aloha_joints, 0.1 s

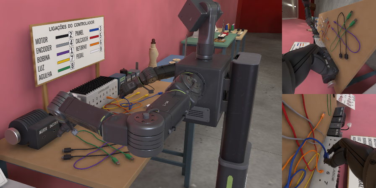R joints 52 71 -68 120 36 -36 -13, 537 -253 89, 65 -28 -71, 41 91 2, 2, tips 12 29 104, 14 50 105, 5 38 52, -9 36 47, -18 35 43. L joints 129 95 -128 109 -56 58 77, 450 369 168, 57 -5 -82, 8 100 0, 17, tips 13 -18 105, 13 -60 106, 6 -36 62, -8 -33 56, -18 -33 50. Torso joints 709. Base. Camera -175 1148 652, 37 -87 -33, -92 -40 2
[2.256, 1.663, -2.237, 1.898, -0.970, 1.010, 1.347, 0.22, 0.013, -0.018, 0.105, 0.013, -0.060, 0.106, 0.006, -0.036, 0.062, -0.008, -0.033, 0.056, -0.018, -0.033, 0.050, 0.913, 1.242, -1.186, 2.102, 0.630, -0.625, -0.223, 0.03, 0.012, 0.029, 0.104, 0.014, 0.050, 0.105, 0.005, 0.038, 0.052, -0.009, 0.036, 0.047, -0.018, 0.035, 0.043, 0.709, 0.000, 0.000, 0.000]

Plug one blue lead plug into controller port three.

[2.256, 1.663, -2.237, 1.897, -0.969, 1.010, 1.346, 0.22, 0.013, -0.018, 0.105, 0.013, -0.060, 0.106, 0.006, -0.037, 0.061, -0.008, -0.033, 0.056, -0.018, -0.033, 0.050, 1.000, 1.140, -1.259, 2.059, 0.832, -0.558, -0.484, 0.00, 0.018, 0.055, 0.091, 0.018, 0.023, 0.091, 0.005, 0.038, 0.052, -0.009, 0.036, 0.046, -0.018, 0.035, 0.042, 0.709, 0.000, 0.000, 0.000]
